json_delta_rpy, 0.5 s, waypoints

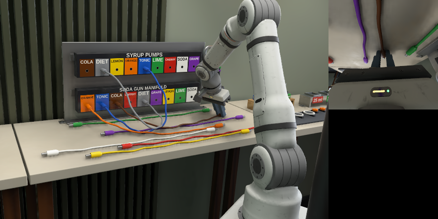R 415 -418 15, -11 -49 -87, 98 -21 -1, 14. Base. Camera -145 845 421, 53 -80 -28, -82 -57 5

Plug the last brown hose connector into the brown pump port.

{"arm": {"position": {"x": 54.4, "y": 141.1, "z": 127.6}, "rotation": {"roll": -3.7, "pitch": 0.7, "yaw": 22.8}, "grip": 0.00}}
